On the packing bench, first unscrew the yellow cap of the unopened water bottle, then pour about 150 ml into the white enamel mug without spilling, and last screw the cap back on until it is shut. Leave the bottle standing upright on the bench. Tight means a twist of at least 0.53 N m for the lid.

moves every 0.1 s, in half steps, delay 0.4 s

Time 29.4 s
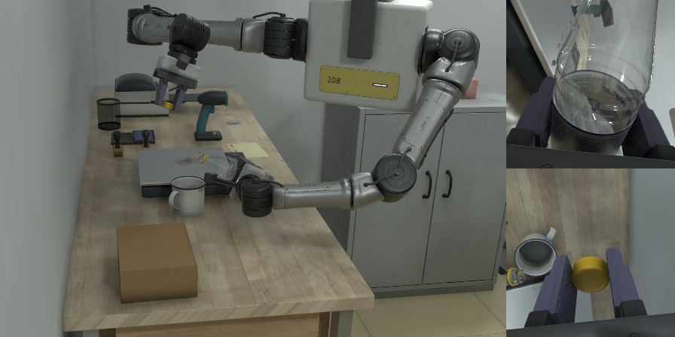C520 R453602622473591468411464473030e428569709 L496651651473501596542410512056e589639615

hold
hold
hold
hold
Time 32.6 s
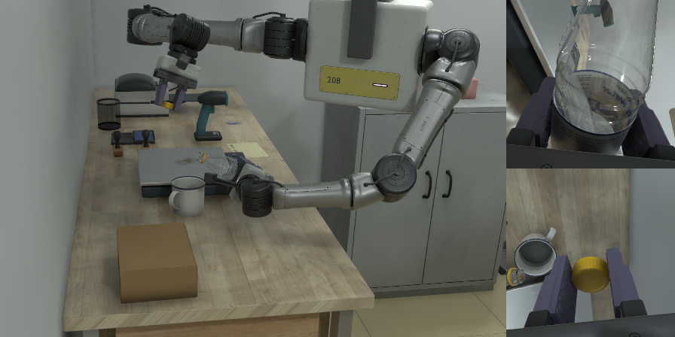C520 R453602622473591468411464473030e428569709 L496651651473501596542410512056e589639615

hold
hold
hold
hold
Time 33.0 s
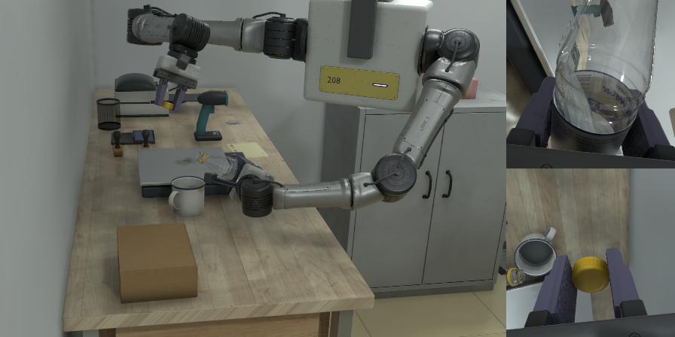C520 R453602622473591468411464473030e428569709 L496651651473501596542410512056e589639615

hold
hold
hold
hold
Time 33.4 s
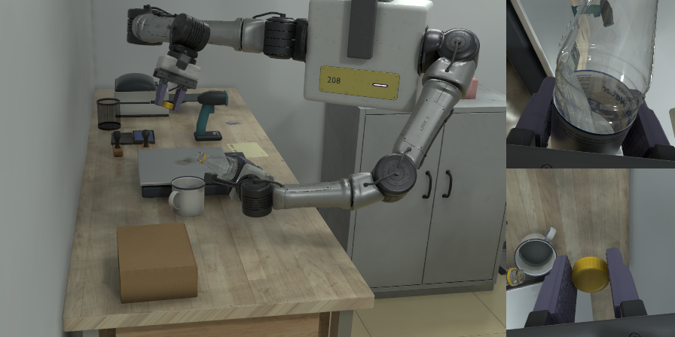C520 R453602622473591468411464473030e428569709 L496651651473501596542410512056e589639615

hold
hold
hold
hold
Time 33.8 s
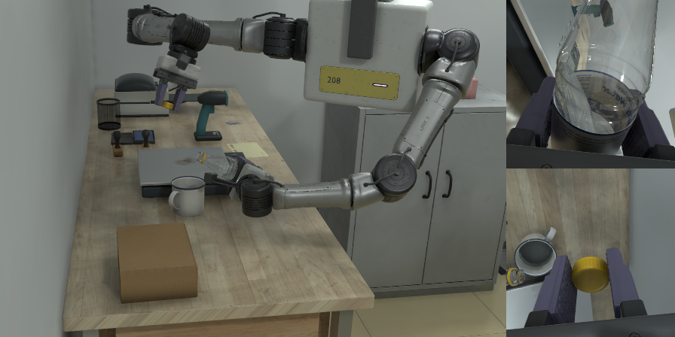C520 R453602622473591468411464473030e428569709 L496651651473501596542410512056e589639615

hold
hold
hold
hold
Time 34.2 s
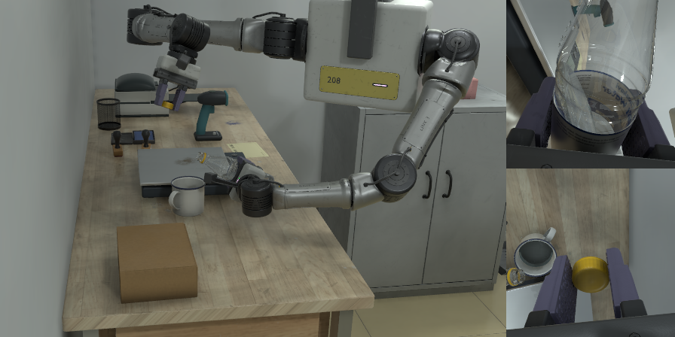C520 R453602622473591468411464473030e428569709 L496651651473501596542410512056e589639615

hold
hold
hold
hold
